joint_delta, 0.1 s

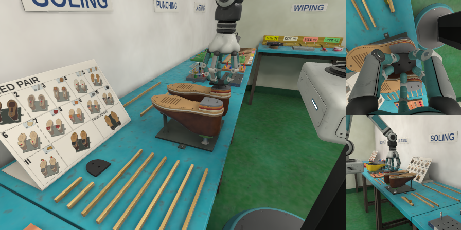R joints 14 3 136 -1 40 -124, 403 -90 1005, 1 -1 -100, -34 94 -1, 44, tips 0 -28 145, 31 -11 146, 18 26 146, -17 25 146, -30 -11 147. Torso joints 719. Base. Camera 293 574 1209, 36 -80 -48, -92 -40 -1

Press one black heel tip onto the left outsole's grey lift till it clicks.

R523498502492501477486t500500500i494503498m499497498r501497499l506503498 B500500500
